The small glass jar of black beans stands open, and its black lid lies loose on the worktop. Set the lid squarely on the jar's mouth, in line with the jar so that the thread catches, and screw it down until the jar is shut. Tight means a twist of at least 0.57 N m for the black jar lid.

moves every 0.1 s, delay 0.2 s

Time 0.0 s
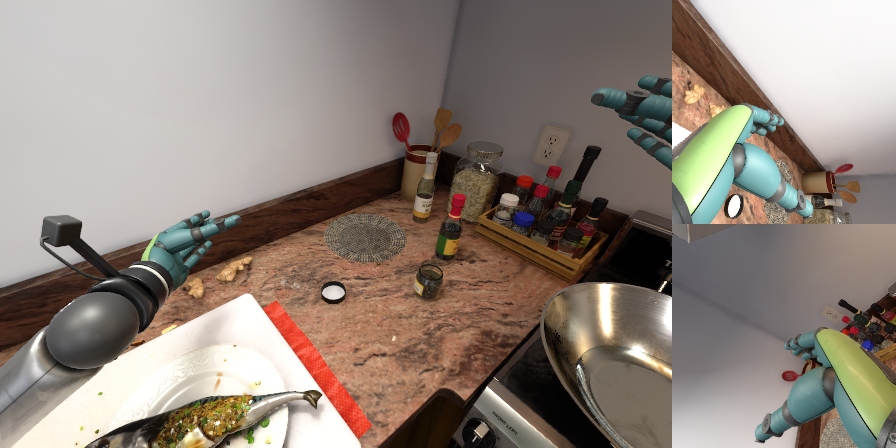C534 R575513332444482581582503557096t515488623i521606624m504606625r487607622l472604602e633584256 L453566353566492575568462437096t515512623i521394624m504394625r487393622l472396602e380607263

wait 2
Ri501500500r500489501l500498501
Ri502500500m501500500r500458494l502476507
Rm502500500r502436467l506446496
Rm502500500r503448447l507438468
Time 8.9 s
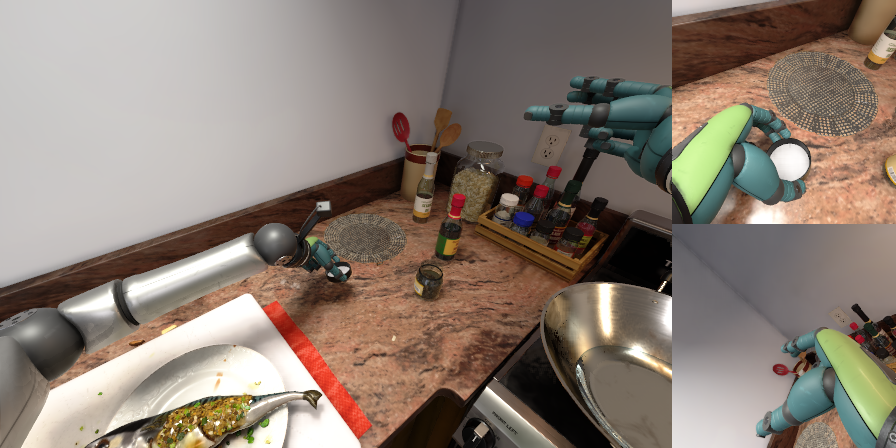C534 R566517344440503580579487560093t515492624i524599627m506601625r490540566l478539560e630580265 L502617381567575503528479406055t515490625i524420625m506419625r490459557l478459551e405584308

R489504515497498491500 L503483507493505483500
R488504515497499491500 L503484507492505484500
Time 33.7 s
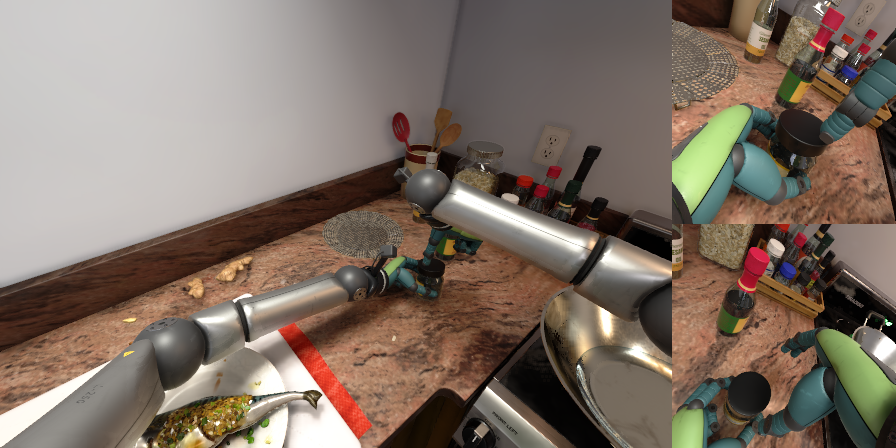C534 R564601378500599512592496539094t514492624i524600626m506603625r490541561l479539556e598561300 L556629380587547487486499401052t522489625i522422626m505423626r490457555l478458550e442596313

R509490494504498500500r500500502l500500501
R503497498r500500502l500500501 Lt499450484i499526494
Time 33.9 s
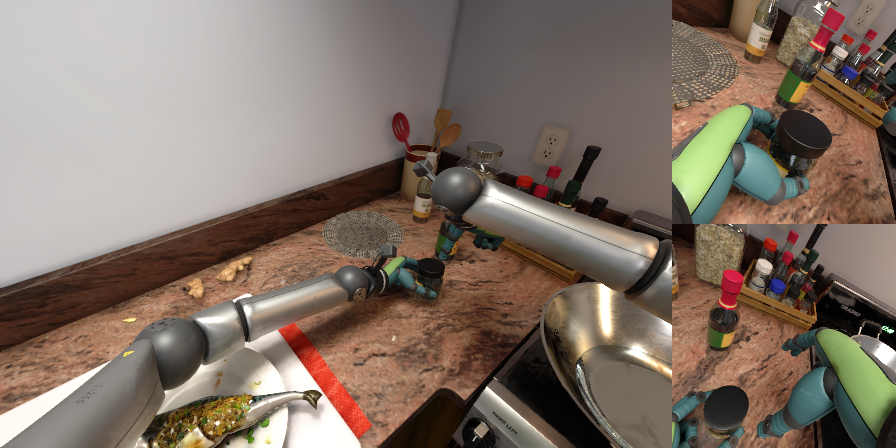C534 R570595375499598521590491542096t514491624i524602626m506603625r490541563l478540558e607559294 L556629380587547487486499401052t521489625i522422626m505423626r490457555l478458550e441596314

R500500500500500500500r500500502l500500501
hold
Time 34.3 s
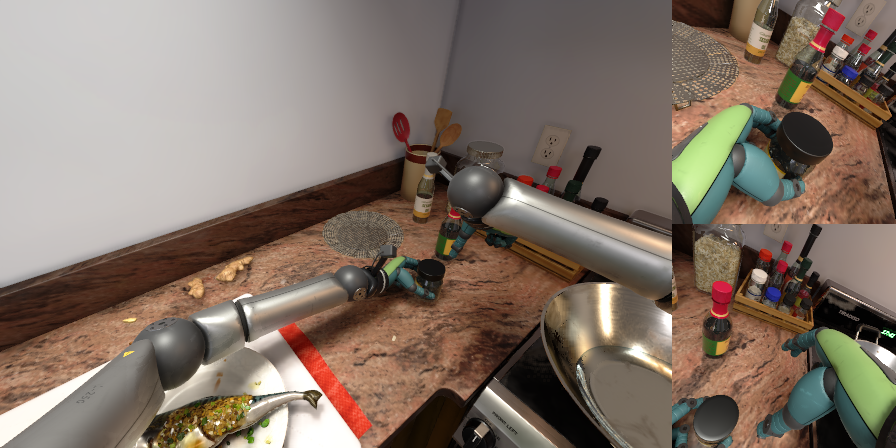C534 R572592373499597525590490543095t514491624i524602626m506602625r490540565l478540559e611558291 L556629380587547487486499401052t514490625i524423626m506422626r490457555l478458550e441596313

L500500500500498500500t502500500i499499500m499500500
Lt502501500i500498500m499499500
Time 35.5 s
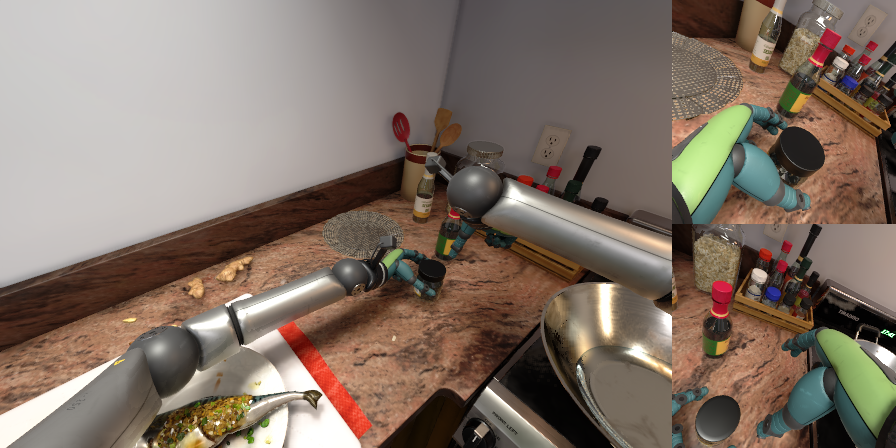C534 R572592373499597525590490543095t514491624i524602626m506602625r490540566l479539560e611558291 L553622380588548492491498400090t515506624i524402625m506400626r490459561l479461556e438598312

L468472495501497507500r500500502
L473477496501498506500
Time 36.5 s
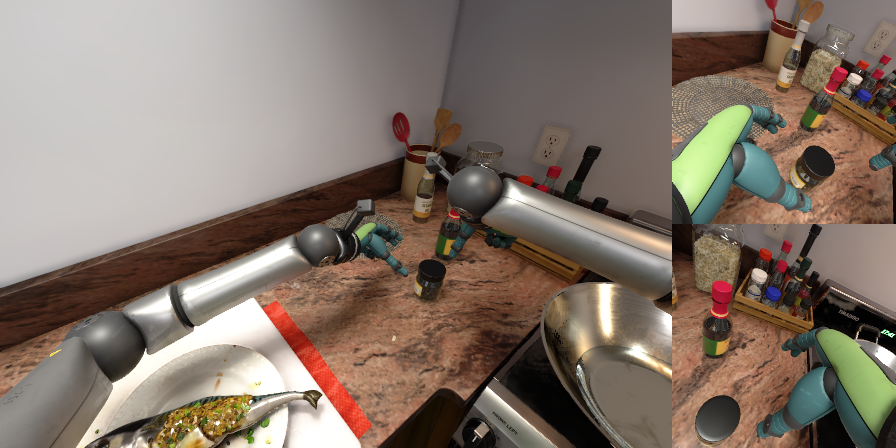C534 R572592373499597525590490543095t514491624i524602626m506602625r490540566l479539560e611558291 L535605378581559498499499400092t515507624i524400625m506400625r490460566l479461559e422591312

hold
hold
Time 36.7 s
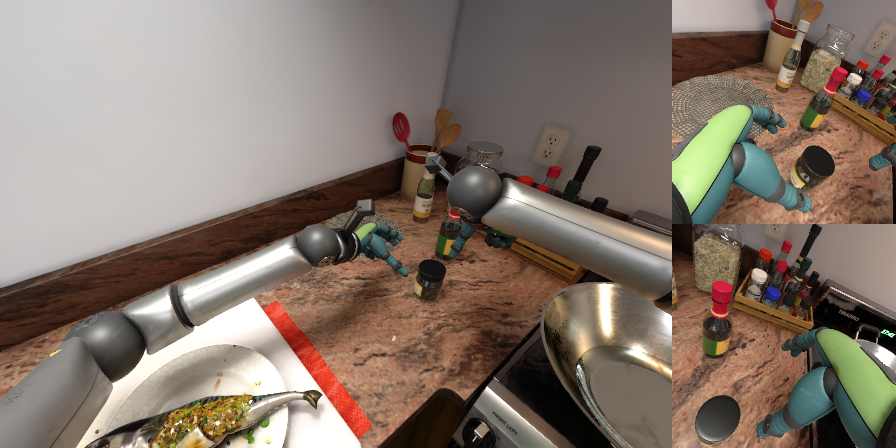C534 R572592373499597525590490543095t514491624i524602626m506602625r490540566l479539560e611558291 L535605378581559498499499400092t515507624i524400625m506400626r490460566l479461559e422591312

hold
hold
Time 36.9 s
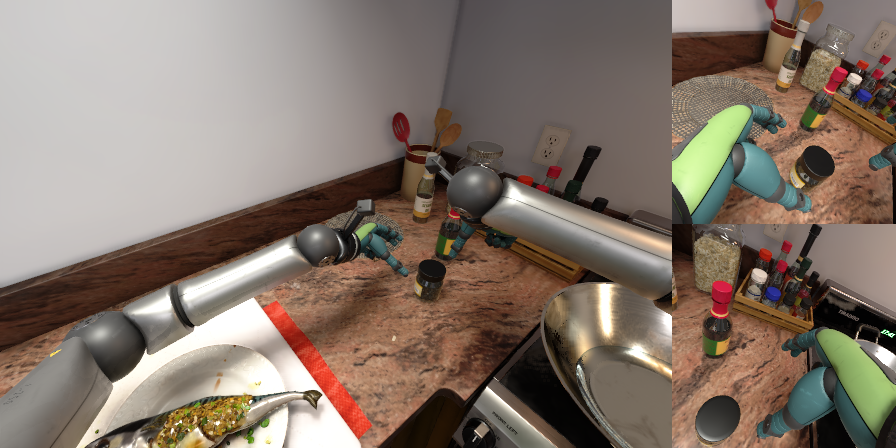C534 R572592373499597525590490543095t514491624i524602626m506602625r490540566l479539560e611558291 L535605378581559498499499400092t515507624i524400625m506400626r490460566l479461559e422591312

done
